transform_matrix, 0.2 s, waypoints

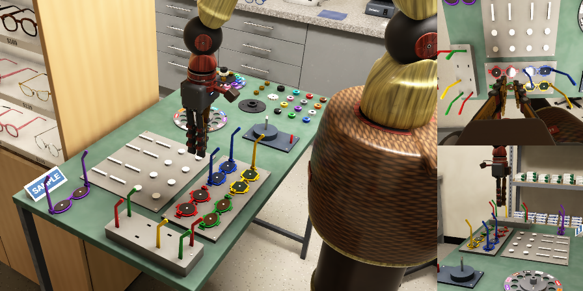R 485 47 166, 2 -1 -100, -41 -91 0, 16. Base. Camera 378 920 754, 6 -83 -55, -100 -9 3
matrix: 0.912 -0.409 0.016 0.485 -0.409 -0.912 -0.011 0.047 0.019 0.003 -1.000 0.166; gripper: 0.016
base: 0.000 0.000 0.000

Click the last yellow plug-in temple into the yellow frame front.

matrix: 0.913 -0.407 0.011 0.501 -0.407 -0.913 -0.006 0.098 0.013 0.001 -1.000 0.165
